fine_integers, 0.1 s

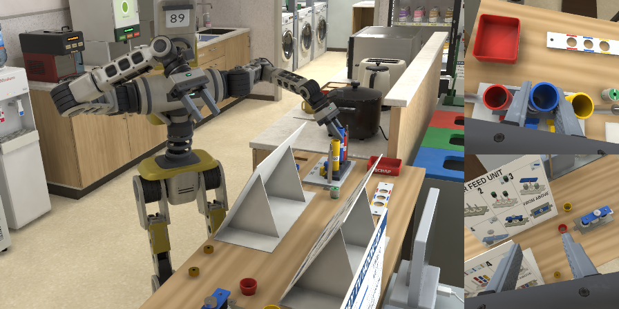R 516 -68 428, 62 31 -72, 44 -90 0, 53. L 208 568 160, 51 36 -78, 57 -82 0, 28. Base. Camera 1678 -484 804, -86 36 -37, 40 92 -4
51613,-6817,42769,-26925,-6275,-10842,5279,20785,56847,16004,-26606,-8374,-9251,2807,0,0,0

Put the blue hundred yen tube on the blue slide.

51626,-6797,42778,-26926,-6275,-10842,5279,20701,56722,15933,-26640,-8386,-9211,2,-13,-5,1
